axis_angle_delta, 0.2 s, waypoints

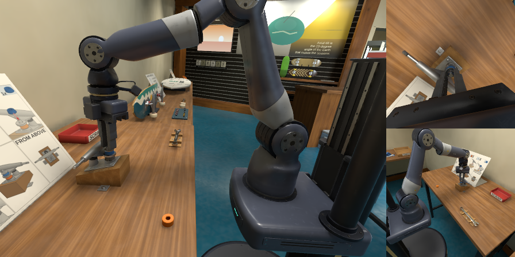R 539 59 107, 0 0 -100, -88 47 0, 17. Base. Camera 319 515 323, -1 -95 -33, -100 -2 7

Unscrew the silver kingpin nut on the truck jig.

position: 0.1 0.1 -0.1; rotation: 0.93 -0.35 0.04 0.4; gripper: 0.0
base: 0.0 0.0 0.0
